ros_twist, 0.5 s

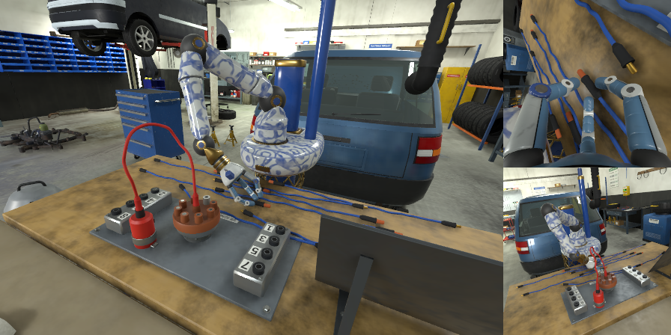R 342 60 30, -6 76 -65, 4 -64 -76, 30, tips 0 -21 146, 19 12 147, -21 15 148. Base. Camera 965 318 432, -84 -37 -39, -42 91 3

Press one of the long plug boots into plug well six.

twist: {linear: {x: 0.010, y: -0.015, z: 0.024}, angular: {x: 0.00, y: 0.00, z: 0.02}}
gripper: {position: 0.028}
thumb: {thumb_x: 0.000, thumb_y: 0.000, thumb_z: 0.000}
index: {index_x: 0.000, index_y: 0.000, index_z: 0.000}
middle: {middle_x: 0.005, middle_y: -0.010, middle_z: -0.003}
cmd_vel: {linear: {x: 0.000, y: 0.000}, angular: {z: 0.000}}
